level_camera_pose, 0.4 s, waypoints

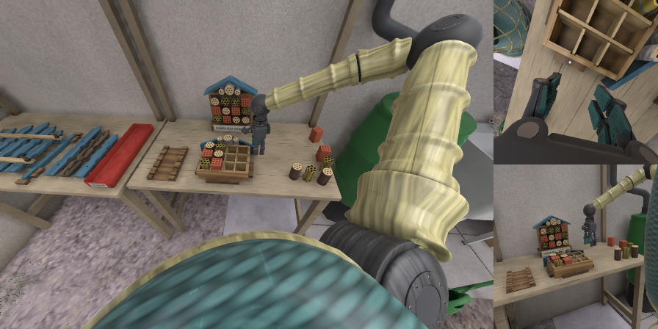R 56 579 610, 0 100 0, -9 0 100, 61. Head -26 49. Camera 736, 0 76 65, 100 0 0
R514645403500600500491500600061 E500500

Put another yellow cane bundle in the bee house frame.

R552645401501600501484499599061
